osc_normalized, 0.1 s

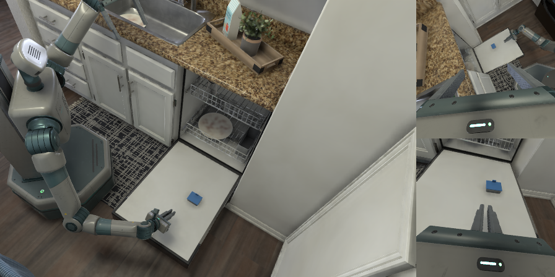R 595 -460 247, 63 48 -61, 65 -76 7, 11. L 484 57 1077, 38 -36 -85, -86 -47 -18, 128. Camera 437 -1049 1760, 26 56 -79, 96 -25 14

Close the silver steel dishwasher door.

[-0.132, -0.068, -0.010, -0.003, -0.002, 0.011, 0.88, 0.000, 0.000, 0.000, 0.000, 0.000, 0.000, -1.00]
